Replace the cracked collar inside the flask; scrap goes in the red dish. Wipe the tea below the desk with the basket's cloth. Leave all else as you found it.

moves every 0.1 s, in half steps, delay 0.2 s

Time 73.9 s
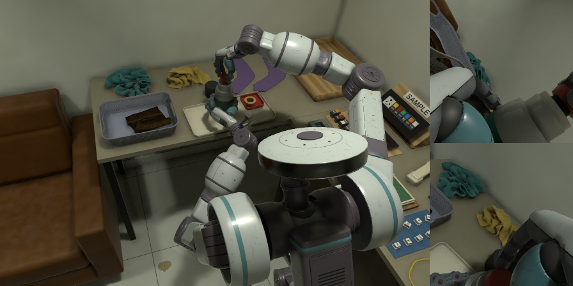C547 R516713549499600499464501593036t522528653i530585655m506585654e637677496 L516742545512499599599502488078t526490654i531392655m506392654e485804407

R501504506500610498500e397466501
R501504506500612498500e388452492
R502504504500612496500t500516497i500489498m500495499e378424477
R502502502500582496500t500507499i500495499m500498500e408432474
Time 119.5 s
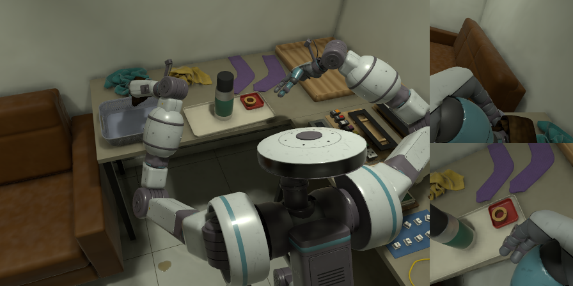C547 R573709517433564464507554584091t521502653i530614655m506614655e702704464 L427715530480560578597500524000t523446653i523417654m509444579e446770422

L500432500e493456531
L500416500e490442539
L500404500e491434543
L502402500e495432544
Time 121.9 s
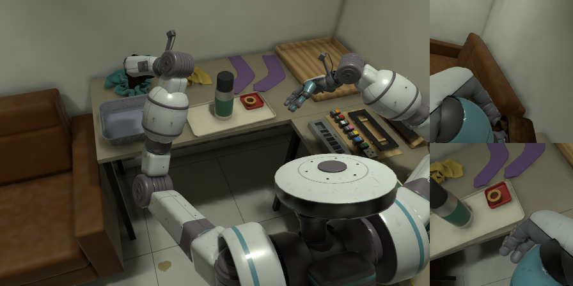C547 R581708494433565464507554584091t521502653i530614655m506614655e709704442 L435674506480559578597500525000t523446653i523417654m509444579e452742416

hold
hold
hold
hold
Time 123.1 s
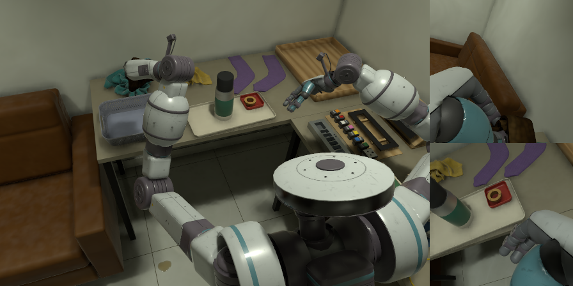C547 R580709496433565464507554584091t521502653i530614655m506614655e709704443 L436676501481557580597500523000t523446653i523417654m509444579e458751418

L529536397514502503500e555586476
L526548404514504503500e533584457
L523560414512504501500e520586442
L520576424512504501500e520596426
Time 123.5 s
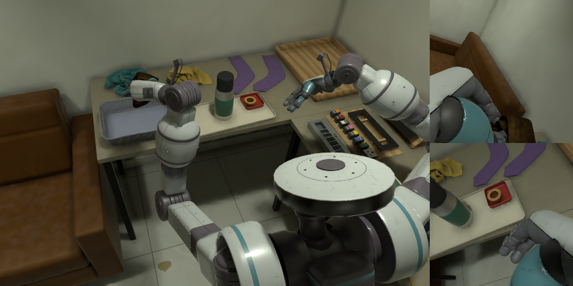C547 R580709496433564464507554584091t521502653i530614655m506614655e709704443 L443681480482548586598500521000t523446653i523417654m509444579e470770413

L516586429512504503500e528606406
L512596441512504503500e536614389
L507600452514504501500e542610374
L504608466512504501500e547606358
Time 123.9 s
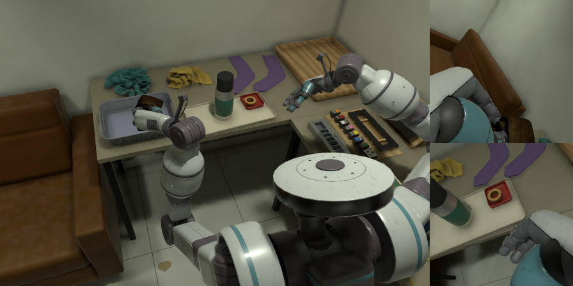C547 R580709496433564464507554584091t521502653i530614655m506614655e709704443 L447697465484540590598500517000t523447653i523418654m509444579e476791394

L498612478508504503500e533590343
L496614485502506502500e521570343
L493614487498508500500e522554355
L491612493496508500500e528540370
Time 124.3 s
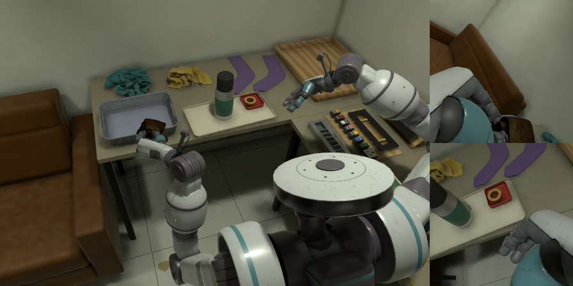C547 R580709496433564464507554584091t521502653i530614655m506614655e709704443 L448722458487533593599501514000t523447653i523418654m509444579e483810363

L490612501494508501500e529530380
L489612507494508501500e526520390
L487612509494508499500e523514402
L485612510496508500500e520508412
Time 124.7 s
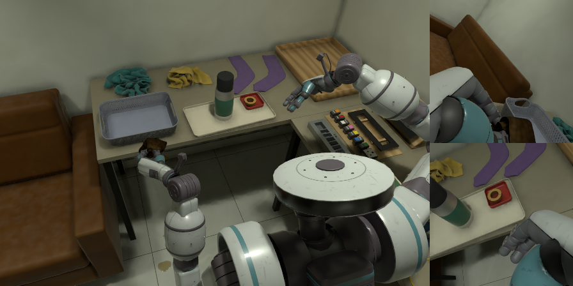C547 R580709496433564464507554584091t521502653i530614655m506614655e709704443 L446746458492537593600502508000t524447653i523418654m509444579e489817337

L485612510496508500500e517504419
L487612509494508501500e514500427
L487610507494508501500e511498435
L489612507494508501500e508496441
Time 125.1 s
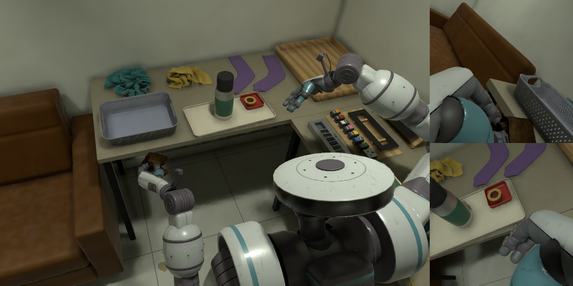C547 R580709496433564464507554584091t521502653i530614655m506614655e709704443 L443770460497540591600502502000t524447653i523418654m509444579e493818320

L489612505494508499500e508496447
L490612503494508499500e505494452
L490612499494508499500e503494456
L490612497494510501500e500494462
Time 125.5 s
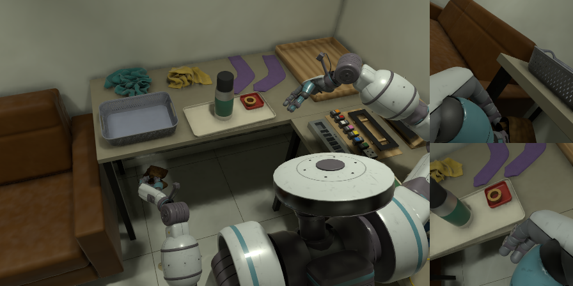C547 R580709496433564464507554584091t521502653i530614655m506614655e709704443 L441794461502544590600503496000t524447653i523418654m509444579e494817309

L490612497494510501500e499494468
L490612495494508499500e499494472
L493612493494508499500e497494475
L493612491494508501500e496494479
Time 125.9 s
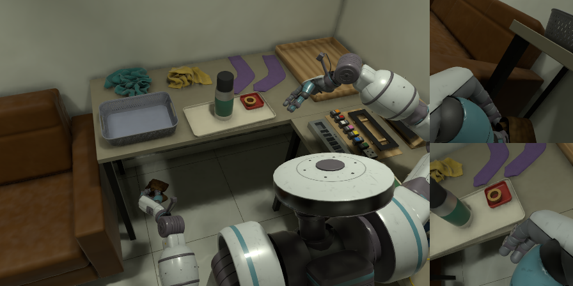C547 R580709496433564464507554584091t521502653i530614655m506614655e709704443 L439815461507548588599503490000t524447653i523418654m509444579e495816302

L493610489494508501500e496494485
L495610487494508499500e495496489
L496612485494508499500e495498493
L496612485494508501500e492498497
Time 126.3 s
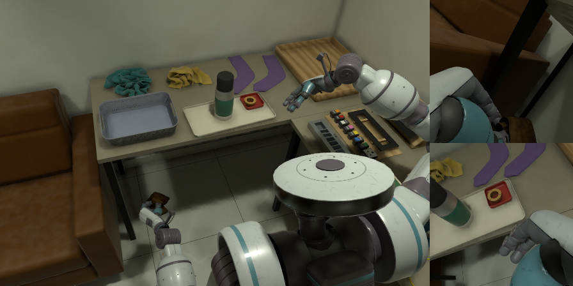C547 R580709496433565464507554584091t521502653i530614655m506614655e709704443 L438839459512552585599503484000t524447653i523419654m509444579e494815299

L496610483494508501500
L496610481494508499500
L498610480494508499500
L498610478494508501500
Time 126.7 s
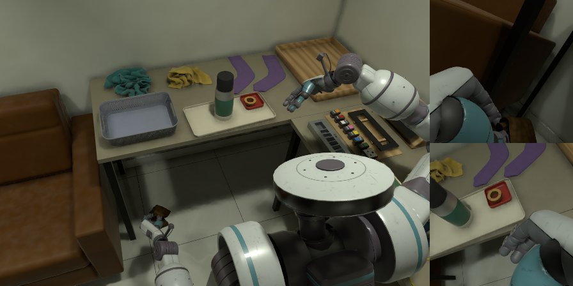C547 R580709496433565464507554584091t521502653i530614655m506614655e709704443 L437866455517555582597502478000t524447653i523419654m509444579e493815300

L498610478494508501500
L498608478494508499500
L499608476492508499500
L499608472492508501500
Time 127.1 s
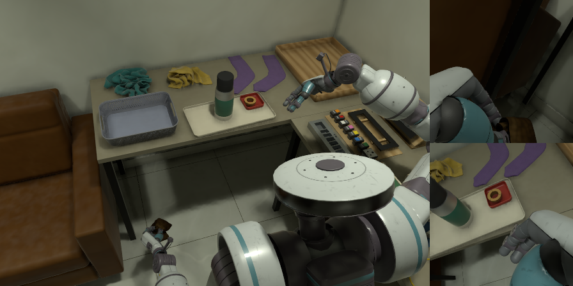C547 R580709496433565464507554584091t521502653i530614655m506614655e709704443 L437889451522558578596502472000t525447653i523419654m509444579e493816304

L501608472494508501500
L503608472494508501500
L501602472494508499500
L501584476494508499500
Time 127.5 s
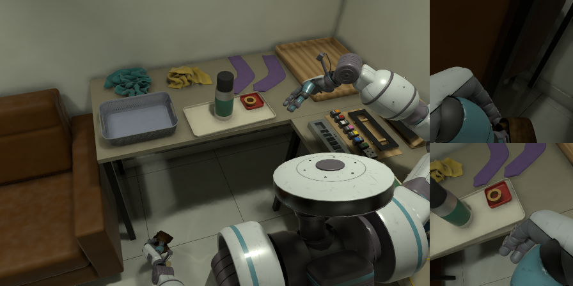C547 R580709496433565464507554584091t521502653i530614655m506614655e709704443 L437910445525561575594502467000t525447653i523419653m509444579e492817312

L500562480494506501500e496502538
L499532490
L500512496
Lt504455474
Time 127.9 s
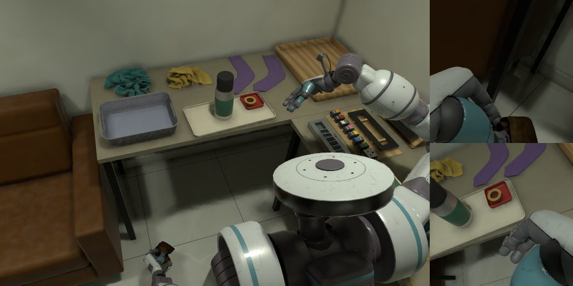C547 R580709496433565464507554584091t521502653i530614655m506614655e709704443 L438926441528564572593501463000t525447653i523419653m509444579e492818321

hold
hold
hold
R500498500 L500502500
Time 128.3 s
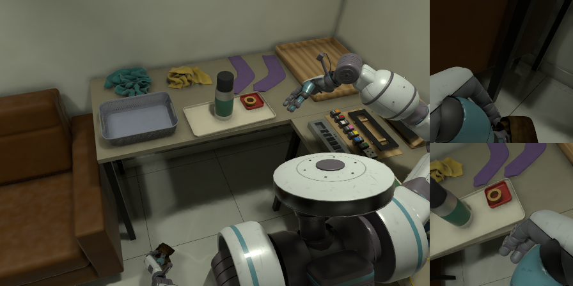C547 R580709496433564464507554584091t521502653i530614655m506614655e709704443 L438927441528564571593501463000t525447653i523419653m509444579e492818321

Re498506502 L500508498e490506497
Re497510506 L500516498e488512495
R500500500e495516508 L500522498e489518493
Re495518510 L500524500e488522495
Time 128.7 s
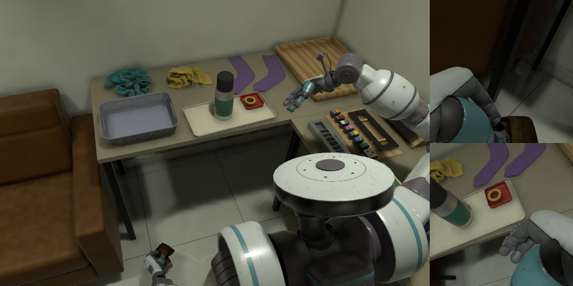C547 R580709496433564464507554584091t521502653i530614655m506614655e709705443 L438928440528564571593501463000t525447653i523419653m509444579e491819320

Re493522511 L500530498e490528495
Re493524513 L500536498498500498500e490532495
Re490528515 L500538500e490536495
R500496500e490530517 L500540500e490540497
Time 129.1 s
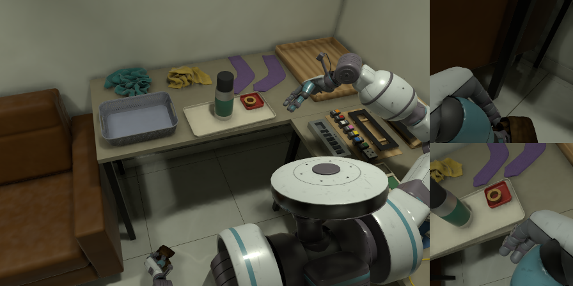C547 R580709496433565464507554584091t521502653i530614655m506614655e707710445 L438934440528564571593500463000t525447653i523419653m509444579e489825320

Re488532519 L502542500e492542497
Re488530519 L500542502e492542499
Re488530519 L500542502e492542499
Re488530519 L498542500e490542497
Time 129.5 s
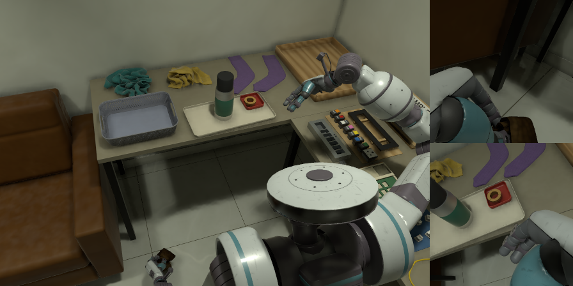C547 R580708496433565464507554584091t521502653i530614655m506614655e705716449 L438943440528565571593500463000t525447653i523419653m509444579e488834319

R500500500e488532521 L498542500e492542495
Re486532521 L500538502e493542493
Re486530521 L502534502e493540489
R498502500e488524517 L500528500e493534491
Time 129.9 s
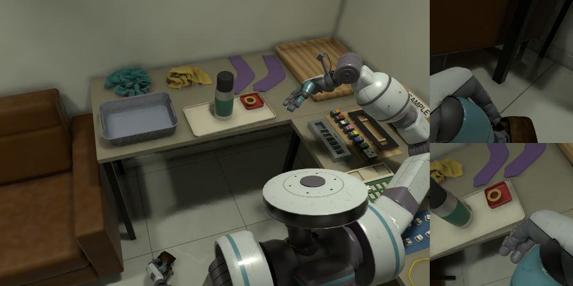C547 R580708496433565464507554584091t521502653i530614655m506614655e703723453 L438952440528565571593500463000t525447653i523419653m509444579e486843319

Re491520513 L500524500e494528495
Re493516511 L500518502502502500500e494520497
L500514502e492514499
Le492508499
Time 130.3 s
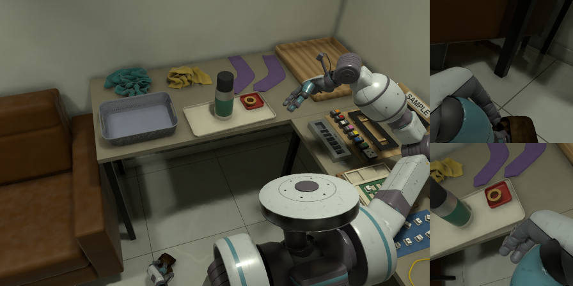C547 R580708496433565464507554584091t521502653i530614655m506614655e700727456 L438958440528564571593500463000t525447653i523419653m509444579e486849317

hold
hold
L500502500
hold
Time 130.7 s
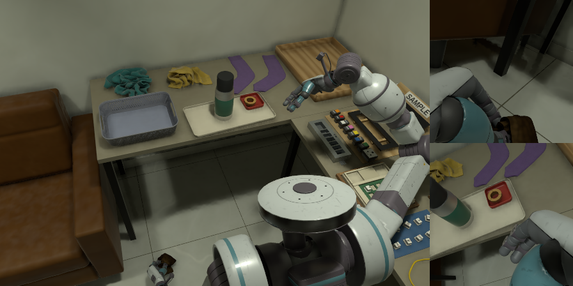C547 R580708495433565464507554584091t521502653i530614655m506614655e700728457 L438959441529564571593500463000t525447653i523419653m509444579e485850317

hold
L500500500
L501508494
L506528483
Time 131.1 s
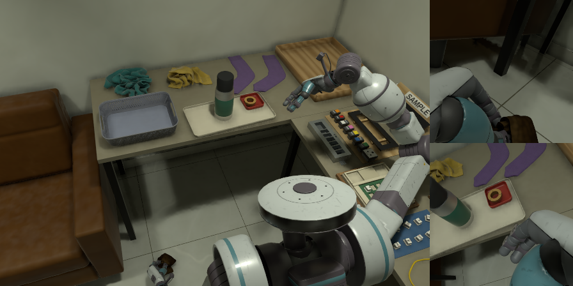C547 R580709496433565464507554584091t521502653i530614655m506614655e700728457 L438959441529564571593500463000t525447653i523419653m509444579e485850317

L523540470
L558528464
L579514476
L568504521
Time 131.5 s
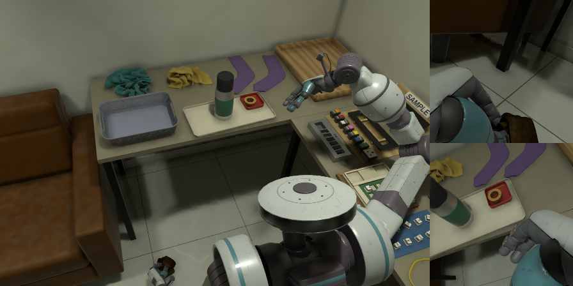C547 R579709496433565464507554584091t521502653i530614655m506614655e700728457 L443965436529564571593500462000t525447653i523419653m509444579e489851317

L531502564
R500502502 L483502585
L442504572
L413502547
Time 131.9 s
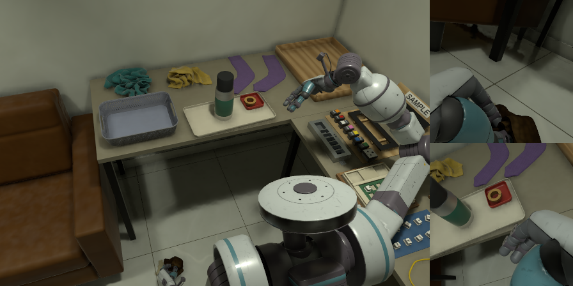C547 R580709496433565464507554584091t521502653i530614655m506614655e700728457 L450965445528564571593500463000t525447653i523419653m509444579e495854324

L401502507
L403502465
L425504432
L457504409
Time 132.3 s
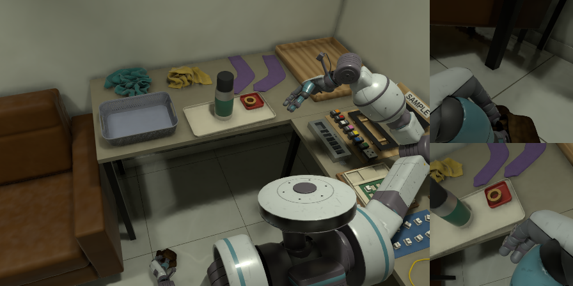C547 R580709496433565464507554584091t521502653i530614655m506614655e700728457 L434966450529564571593500463000t525447653i523419653m509444579e479850334

L496504403
L540504408
L574504431
L598504468
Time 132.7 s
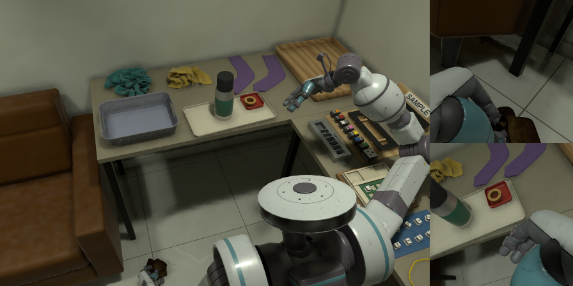C547 R580709496433564464507554584091t521502653i530614655m506614655e700728457 L427966431529564571593500462000t525447653i523419653m509444579e477848319

L602504509
L589506550
L560506581
L519504601
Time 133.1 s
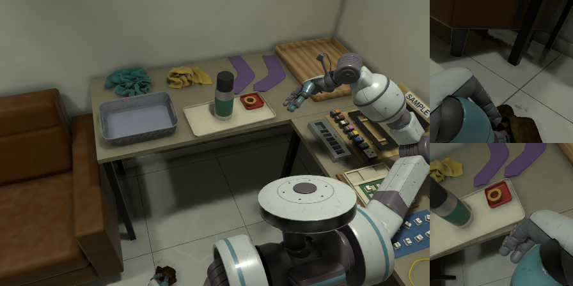C547 R580709496433564464507554584091t521502653i530614655m506614655e700728457 L445966427528564571593500463000t525447653i523419653m509444579e492851312

L478504596
L438504574
L414504537
L405502488
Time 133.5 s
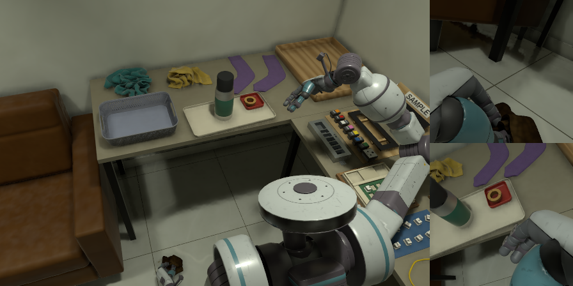C547 R580709496433565464507554584091t521502653i530614655m506614655e700728457 L446967445528564572593501463000t525448653i523419653m509444579e488853329

L421504447
L457504413
L502504406
L551506417
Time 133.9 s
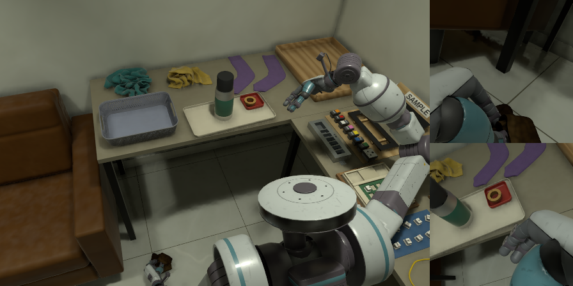C547 R580709496433565464507554584091t521502653i530614655m506614655e700728457 L429967441529564571593501462000t525447653i523419653m509444579e476848328

L582506450
L599506497
L588506544
L552506582
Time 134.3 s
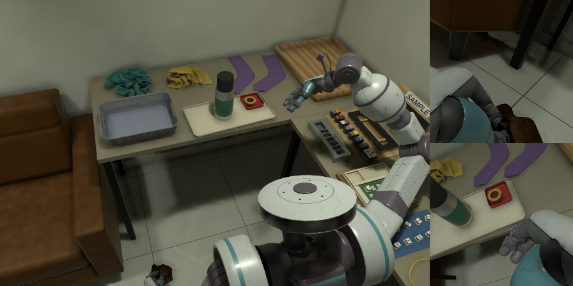C547 R580709495433564464507554584091t521502653i530614655m506614655e700728457 L441967428528564571593501463000t525447653i523419653m509444579e486850313

L506506593
L457506580
L423504540
L413504489
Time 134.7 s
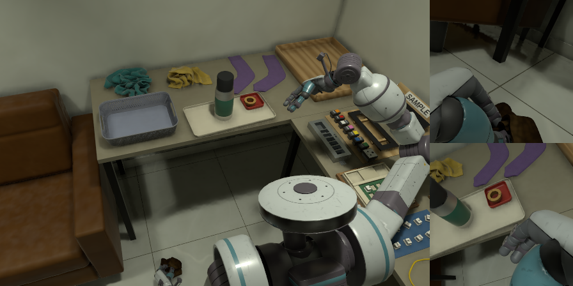C547 R580709496433565464507554584091t521502653i530614655m506614655e700728457 L446967442528564572593501463000t525448653i523419653m509444579e488852326

L434504443
L481504415
L531504421
L571506453
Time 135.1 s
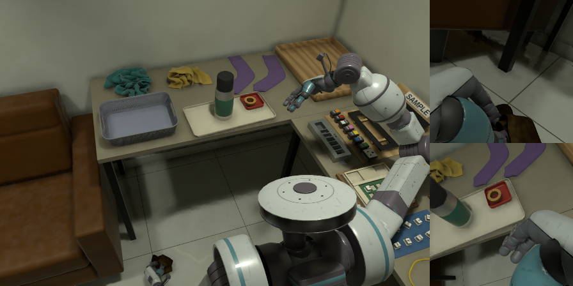C547 R580709496433565464507554584091t521502653i530614655m506614655e700728457 L431967436529564571593501462000t525447653i523419653m509444579e477849324

L583506497
L570506544
L537506570
L490506575
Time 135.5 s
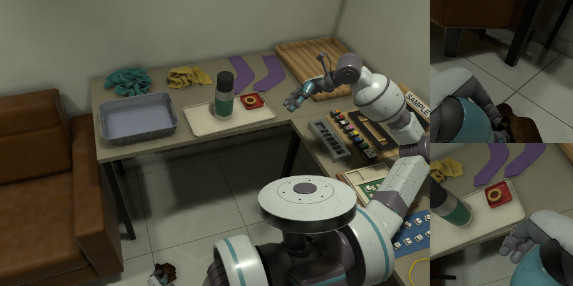C547 R580709495433564464507554584091t521502653i530614655m506614655e700728457 L443967431528564571593501463000t525447653i523419653m509444579e488851317

L454506551
L434504513
L440504474
L468506442
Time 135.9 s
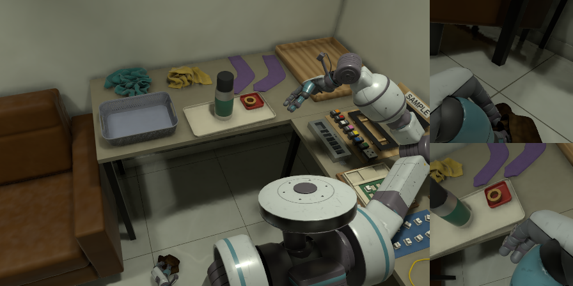C547 R580709496433565464507554584091t521502653i530614655m506614655e700728457 L439967444528564572593501462000t525448653i523419653m509444579e482851328

L505506434
L542506450
L562506481
L560506519
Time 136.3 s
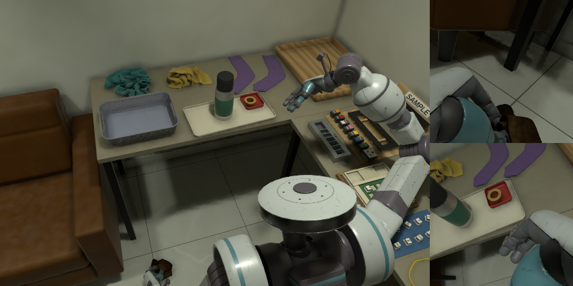C547 R580709495433564464507554584091t521502653i530614655m506614655e700728457 L434967433528564571593501462000t525447653i523419653m509444579e481849319

L540508542
L510506555
L489496549
L487476529
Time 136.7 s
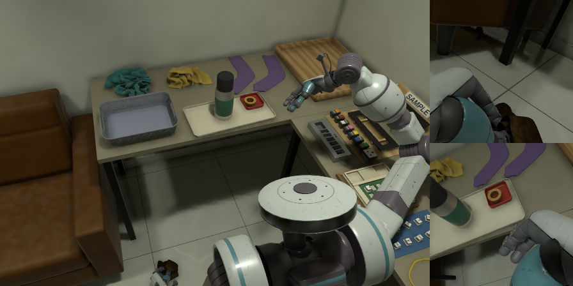C547 R580709495433564464507554584091t521502653i530614655m506614655e700728457 L443967437528564571593501463000t525448653i523419653m509444579e487851322

L493454509
L488428495
L479410488
L472404481
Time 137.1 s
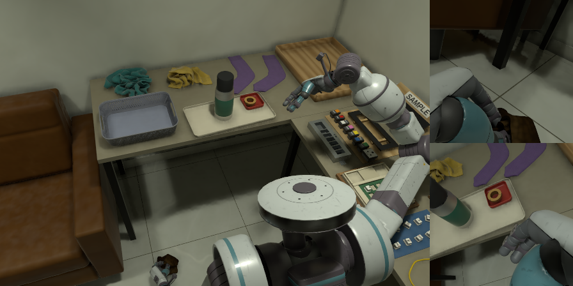C547 R580709496433564464507554584091t521502653i530614655m506614655e700728457 L440958441529565571593500463000t525447653i523419653m509444579e486850316

L466404478
L460404476
L457406473
L455410471
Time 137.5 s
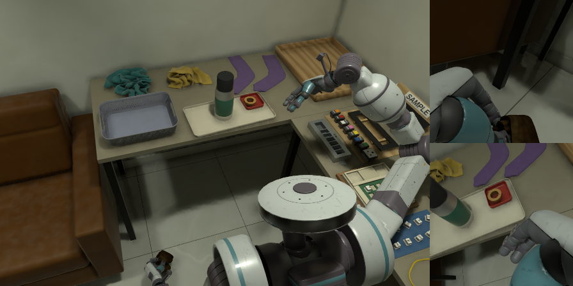C547 R580709496433564464507554584091t521502653i530614655m506614655e700728457 L433938437528565571593500463000t525447653i523419653m509444579e482845300

L453412471
L451416469
L449418468
L451426471
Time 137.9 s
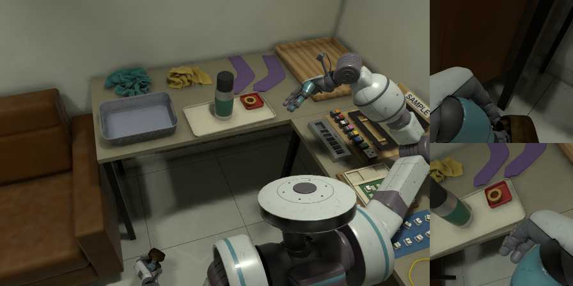C547 R580709496433564464507554584091t521502653i530614655m506614655e700728457 L423919430528565571593500463000t525447653i523419653m509444579e473836287

L460440476
L479470486
hold
L500502500
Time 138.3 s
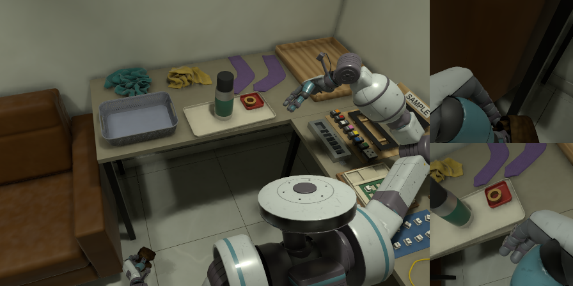C547 R580709496433564464507554584091t521502653i530614655m506614655e700728457 L415906425529564571593500462000t525447653i523419653m509444579e465828280

hold
hold
hold
hold
